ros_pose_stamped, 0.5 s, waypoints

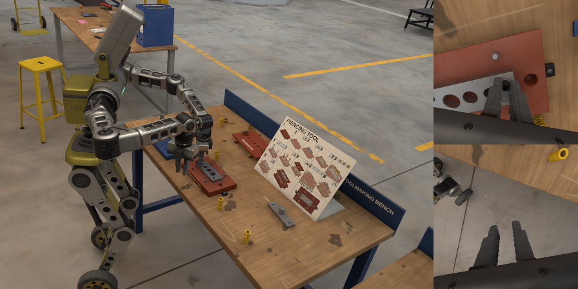R 375 -360 192, 0 0 -100, 87 -50 0, 21. L 471 -95 60, -2 0 -100, -2 100 0, 12. Base. Camera 322 -1542 1032, 13 85 -51, 99 -9 10
right_pose: {position: {x: 0.3749, y: -0.3595, z: 0.1917}, orientation: {x: 0.866, y: 0.500, z: -0.001, w: 0.001}}
right_gripper: {position: 0.0206}
left_pose: {position: {x: 0.4706, y: -0.0947, z: 0.0598}, orientation: {x: 0.012, y: -1.000, z: -0.001, w: 0.008}}
left_gripper: {position: 0.0121}
base: {forward: 0.0000, left: 0.0000, turn_left: 0.000}

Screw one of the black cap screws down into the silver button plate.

right_pose: {position: {x: 0.3748, y: -0.3595, z: 0.1918}, orientation: {x: 0.866, y: 0.500, z: -0.001, w: 0.001}}
left_pose: {position: {x: 0.4716, y: -0.0946, z: 0.0606}, orientation: {x: -0.344, y: -0.939, z: -0.003, w: 0.006}}
left_gripper: {position: 0.0000}
